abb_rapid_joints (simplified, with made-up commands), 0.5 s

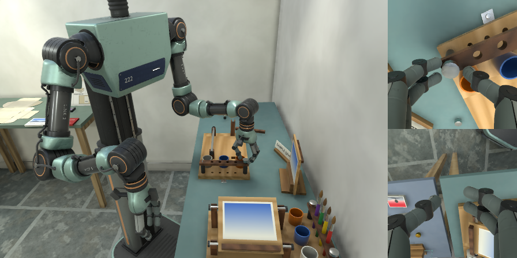R joints -2 26 118 28 -107 -104, 414 -320 192, 11 2 -99, -45 89 -3, 29, tips 0 -24 146, 12 23 146, -12 23 146. L joints 3 -2 100 -2 -103 3, 431 228 102, -1 0 -100, -100 -6 1, 27, tips 0 23 145, 12 -22 147, -12 -22 146. Torso joints 865. Base. Camera 832 -629 767, -54 69 -48, 81 59 -6
T_ROB_R: MoveAbsJ [-2.0,26.0,118.3,27.9,-106.7,-103.9], v10, fine, tool0;
T_ROB_R: g_MoveTo 29.3;
T_ROB_R: Set_thumb [0.0,-23.8,145.5];
T_ROB_R: Set_index [11.5,22.6,146.2];
T_ROB_R: Set_middle [-11.5,22.7,146.3];
T_ROB_L: MoveAbsJ [2.9,-1.8,100.0,-1.7,-103.2,3.2], v10, fine, tool0;
T_ROB_L: g_MoveTo 27.4;
T_ROB_L: Set_thumb [0.0,22.6,145.1];
T_ROB_L: Set_index [11.5,-22.0,146.7];
T_ROB_L: Set_middle [-11.5,-21.8,146.4];
Set_torso [864.8];
Set_base [0.0,0.0,0.0];

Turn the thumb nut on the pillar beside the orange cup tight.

T_ROB_R: g_MoveTo 29.4;
T_ROB_R: Set_thumb [0.0,-23.9,145.5];
T_ROB_R: Set_index [11.5,22.7,146.1];
T_ROB_R: Set_middle [-11.5,22.8,146.3];
T_ROB_L: MoveAbsJ [2.8,-2.0,100.1,-1.9,-102.9,68.7], v10, fine, tool0;
T_ROB_L: g_MoveTo 27.3;
T_ROB_L: Set_thumb [0.0,22.8,144.5];
T_ROB_L: Set_index [11.5,-22.6,146.6];
T_ROB_L: Set_middle [-11.5,-21.7,146.1];
